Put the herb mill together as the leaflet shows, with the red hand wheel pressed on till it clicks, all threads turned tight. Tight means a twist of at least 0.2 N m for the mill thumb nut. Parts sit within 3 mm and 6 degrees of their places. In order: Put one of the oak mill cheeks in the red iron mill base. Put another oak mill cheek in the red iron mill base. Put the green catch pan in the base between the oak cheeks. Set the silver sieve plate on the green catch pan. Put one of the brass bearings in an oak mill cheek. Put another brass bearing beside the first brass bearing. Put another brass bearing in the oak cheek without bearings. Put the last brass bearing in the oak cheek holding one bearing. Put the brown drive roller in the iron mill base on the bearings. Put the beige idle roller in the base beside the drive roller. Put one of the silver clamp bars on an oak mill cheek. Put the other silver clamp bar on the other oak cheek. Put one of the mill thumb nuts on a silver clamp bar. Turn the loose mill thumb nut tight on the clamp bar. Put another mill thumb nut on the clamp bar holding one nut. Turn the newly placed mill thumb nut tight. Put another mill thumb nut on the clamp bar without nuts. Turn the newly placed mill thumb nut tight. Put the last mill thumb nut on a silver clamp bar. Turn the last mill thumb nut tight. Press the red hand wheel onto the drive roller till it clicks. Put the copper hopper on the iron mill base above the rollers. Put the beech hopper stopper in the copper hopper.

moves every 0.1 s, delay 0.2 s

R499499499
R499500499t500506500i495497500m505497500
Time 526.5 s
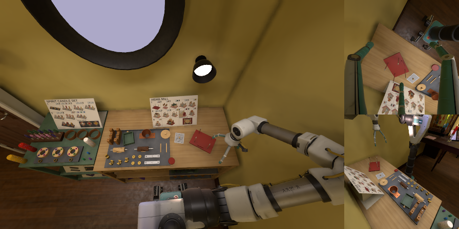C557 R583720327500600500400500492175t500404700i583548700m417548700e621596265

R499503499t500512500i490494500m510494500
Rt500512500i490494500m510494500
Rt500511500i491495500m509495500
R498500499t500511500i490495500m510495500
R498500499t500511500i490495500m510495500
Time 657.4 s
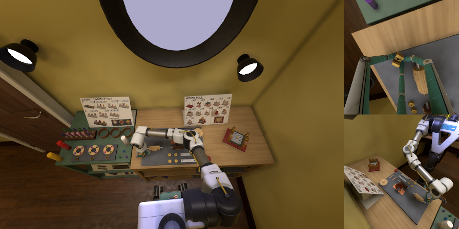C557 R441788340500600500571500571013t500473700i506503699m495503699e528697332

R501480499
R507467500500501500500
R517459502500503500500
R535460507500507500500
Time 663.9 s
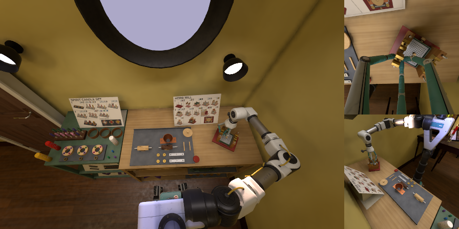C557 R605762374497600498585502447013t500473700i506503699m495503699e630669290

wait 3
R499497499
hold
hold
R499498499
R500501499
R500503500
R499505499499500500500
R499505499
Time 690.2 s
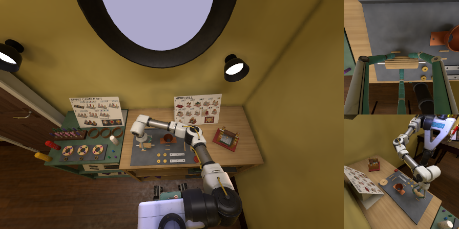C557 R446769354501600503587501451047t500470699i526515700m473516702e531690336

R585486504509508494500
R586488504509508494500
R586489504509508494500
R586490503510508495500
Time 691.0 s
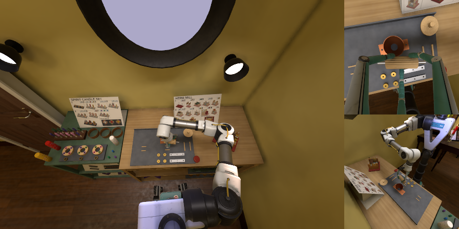C557 R498760358513597522578504437047t500471699i526515700m473516702e574682336

R586489504511508496500
R585490503511508496500
R585490503511508496500
R585490503511508496500
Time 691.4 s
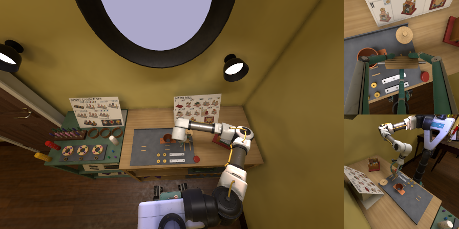C557 R521758360517594530573508432047t500471699i526515700m473516702e596677328

R586490504511508497500
R585490504511507497500
R586490504511507497500
R585489503512507497500
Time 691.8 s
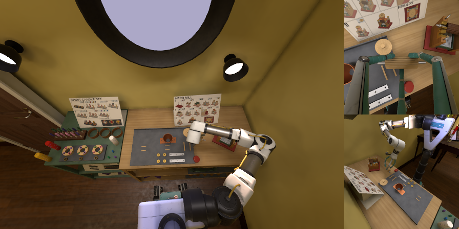C557 R551754363524588541567515427047t500471699i526515700m473516702e615672313

R585489503512507497500
R585489503512507498500
R585490504512507498500
R581491504511506498500
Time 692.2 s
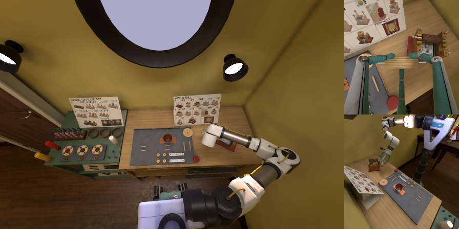C557 R577751365530582549562523425047t500471699i526515700m473516702e630666293

R576494503510505498500
R565504503508504499500
R554515502506503499500
R537524501504502500500
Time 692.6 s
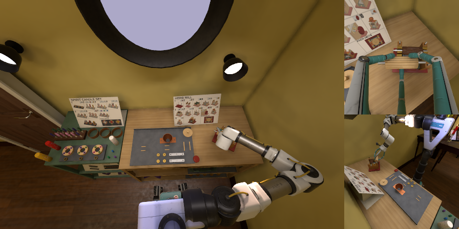C557 R600749367534576555558530424047t500471699i526515700m473516702e638660274

R523529500503501499500
R512527500
R504523499
R501514498
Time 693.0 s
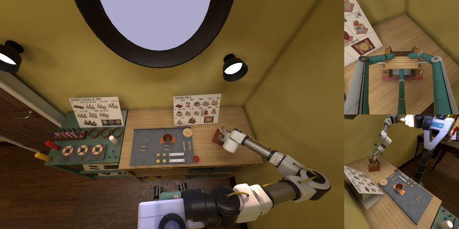C557 R614755369536573558556533424047t500471699i526515700m473516702e639658267

hold
hold
hold
hold
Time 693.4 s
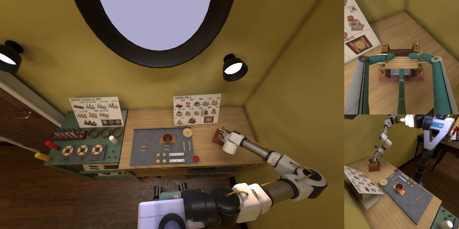C557 R615761368536572559556534424047t500471699i526515700m473516702e639660269

R499500500500500501500
R498501500
R498503500
R498505500
R498506499
R499506499
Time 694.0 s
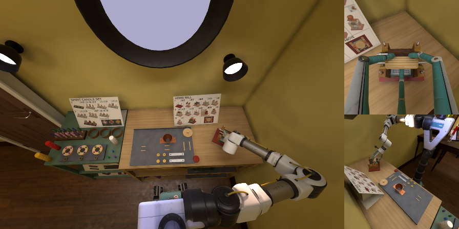C557 R615762369535573559556534424047t500471699i526515700m473516702e639660269

R499506499
R499506499
R498506499
R498506499
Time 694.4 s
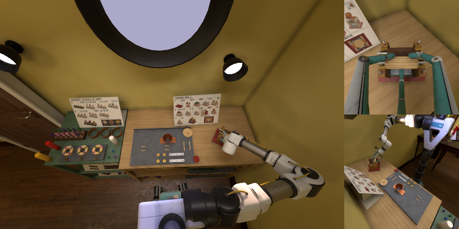C557 R615764369535573559556534424047t500471699i526515700m473516702e639661270

R499506499e500499504
R499504499
hold
hold
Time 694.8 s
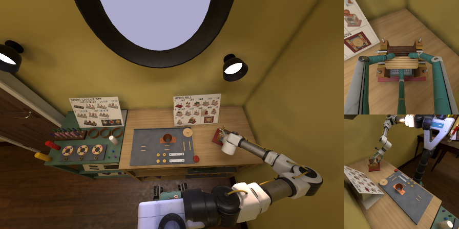C557 R615767369535573559556534424047t500471699i526515700m473516702e638662272

R499499498
hold
hold
Rt500483500i515509500m488507500
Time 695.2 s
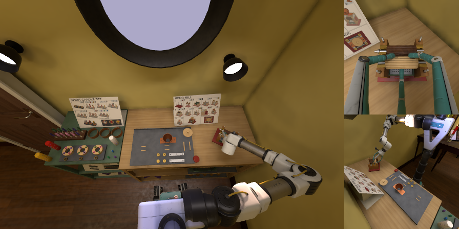C557 R615768369535573559556534424047t500471699i526515700m473516702e638662272

Ri516509500m484509500
Rt500482500i517510500m483510500
R499499499t500495500i507503500m493504499
Rt500502500i498499500m503499498
Rt500505500i494497500m506497498
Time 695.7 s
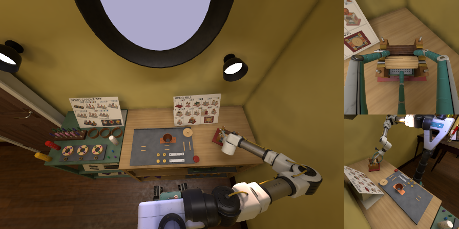C557 R615768369535573559556534424084t500453699i542524700m458525702e638662272

hold
Rm502498499
hold
hold
R496492494i501500500m499501500
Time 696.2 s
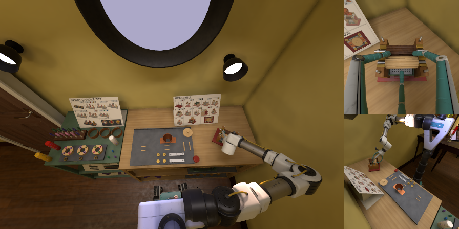C557 R615768369535573559556534424073t500457699i537522700m463521700e638662273

R492485488m499501500
R485475479500500501500
R476469473499501502500
R461471470496503505500
R445479470493505508500
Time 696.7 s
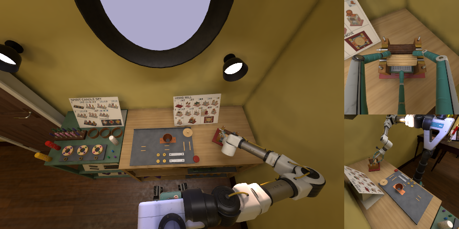C557 R613764365535573559556534424074t500457699i538522700m463522700e639660270

R431492474490507512500
R422503479489508514500
R417509482487509515500
R415513483487510515500e476521558
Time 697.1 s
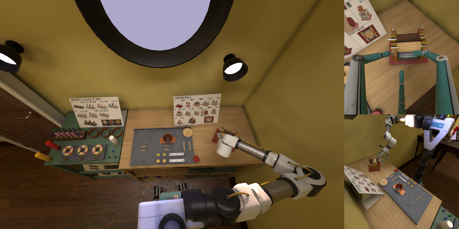C557 R597758357531580552548534419074t500457699i538522700m463522700e639660271

R414514484486511514500
R414515484486511514500
R414515484486511513500
R414515484485511513500
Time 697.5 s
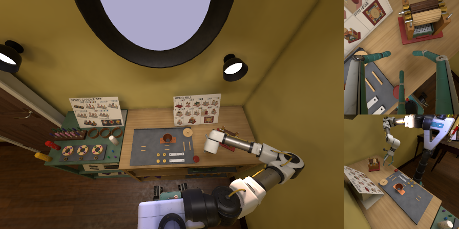C557 R570764351522590538534529411074t500457699i538522700m463522700e632667288

R414515484485511513500
R415515484485512513500e454529543
R418515485486511512500
R423514485486511510500
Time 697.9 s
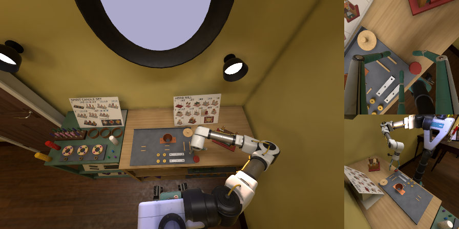C557 R544769345513597521520518404074t500457699i538522700m463522700e620676306

R431513486488509509500
R439512488490508507500
R450514490493505505500
R460515492495504504500
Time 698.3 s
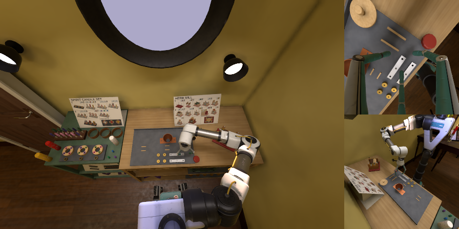C557 R521774340504600506507506400074t500457699i538522700m463522700e605686318

R474517494
R485517496
R494512497
R498507498
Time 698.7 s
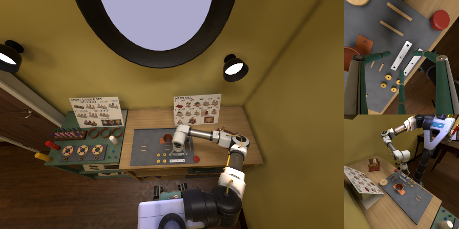C557 R510778338500600500503500400074t500457699i538522700m463522700e595692322

hold
R499500499
hold
hold
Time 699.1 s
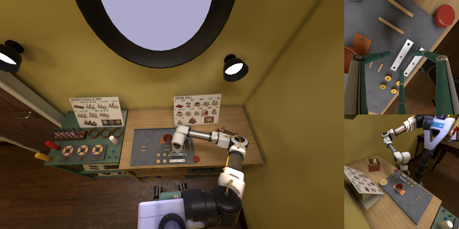C557 R508782337500600500503500400074t500457699i538522700m463522700e594694322

R499507499t500505501i495497500m505497500
R499514499t500511501i490495500m510494500
R499518498t500504500i493497499m506496499
R499516499t500517496i478487495m522487495
R499511498t500503500i498498500m502499500
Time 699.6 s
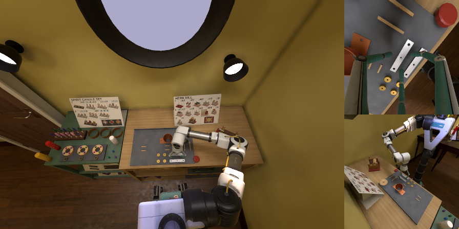C557 R508784337500600500503500400059t500465700i531518700m469518700e594695321

Rt500511498i489493498m511494498
Rt500495502i508505503m492505503
R499500499i505503501
Rm493504502
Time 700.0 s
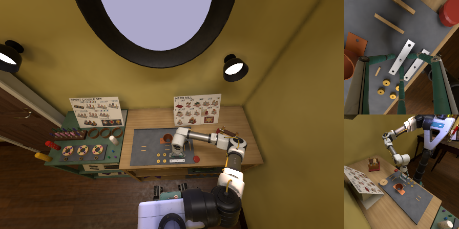C557 R508788337500600500503500400040t500472699i522513698m478513698e593697321

hold
Rt500513500i491495500m509495500
Ri490494500
Rt500513500m508495500
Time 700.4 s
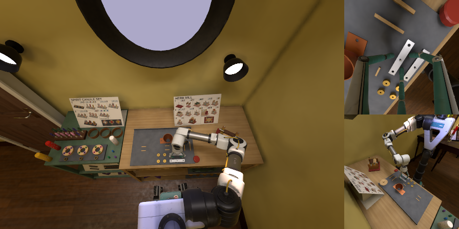C557 R508788337500600500503500400049t500469700i527516699m473516700e593697320

Rt500510500m503498500
Rt500514499i496497500m504496499
Rt500516498i494495499m506494498
Rt500519495i493491498m507491497
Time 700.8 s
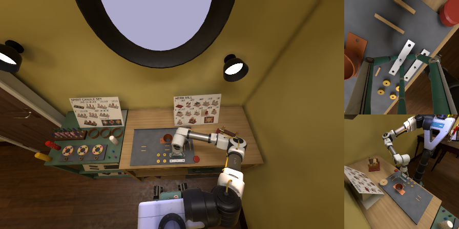C557 R508788337500600500503500400030t500481701i519513700m481513700e593697321

Rt500521493i492487497m508487496
Rt500519493i492484496m508484495
Rt500518493i492481494m509480494
hold
hold
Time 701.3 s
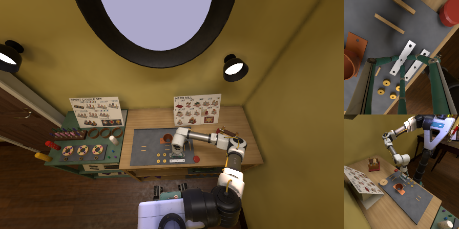C557 R508788337500600500503500400028t500484701i518514700m482514700e593697321

hold
R499491500
R500481500e505488504
R503467500500498500500
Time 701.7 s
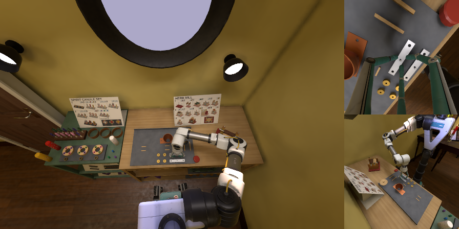C557 R508788337500600500503500400027t500481702i517511699m482510699e593697321

R509457501500496500500
R524450504500492500500
R541450508500489500500
R558458512500485500500
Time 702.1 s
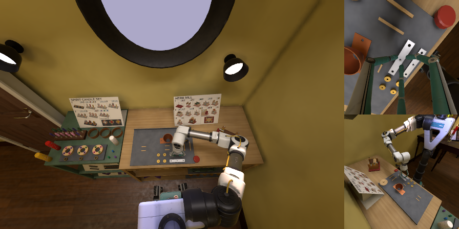C557 R509781337499600500504500400027t500481702i517510699m482510699e595692322

R571467514501482501500
R579476515501480501500
R583480517501479501500
R584482517500479500500
